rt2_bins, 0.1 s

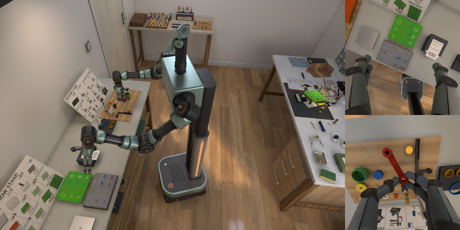R 446 -436 128, 2 3 -100, 40 91 4, 11, tips 0 -15 145, 12 14 147, -12 13 146. L 655 237 324, 29 0 -96, 0 -100 0, 126, tips 0 75 145, 12 -74 147, -12 -74 147. Base. Camera 324 923 1384, -16 -64 -75, -97 24 0

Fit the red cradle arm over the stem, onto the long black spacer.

0 138 140 133 127 129 100 255 128 128 128 128 128 128 128 128 128 128 128 128 128 128 128 0 128 128 128 128 128 128 128 128 128 128 128 128
